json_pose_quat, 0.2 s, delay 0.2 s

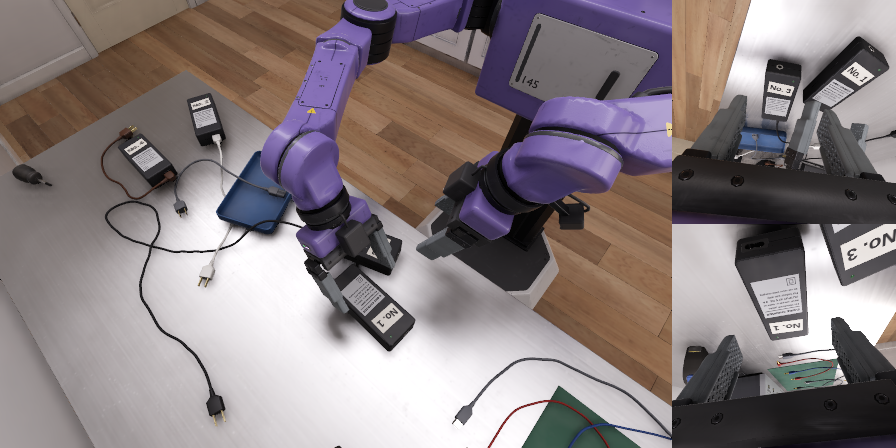R 657 -33 92, 3 50 -87, -100 5 -1, 88. L 548 11 156, 13 -40 -91, 95 30 0, 71. Camera 826 116 594, -36 -41 -84, -69 72 -6
{"right": {"position": [0.657, -0.033, 0.092], "rotation": [0.189, -0.668, 0.698, 0.176], "gripper": 0.088}, "left": {"position": [0.548, 0.011, 0.156], "rotation": [0.176, 0.577, 0.787, -0.128], "gripper": 0.071}}

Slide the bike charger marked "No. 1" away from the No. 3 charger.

{"right": {"position": [0.657, -0.026, 0.067]}, "left": {"rotation": [0.175, 0.577, 0.787, -0.128]}}
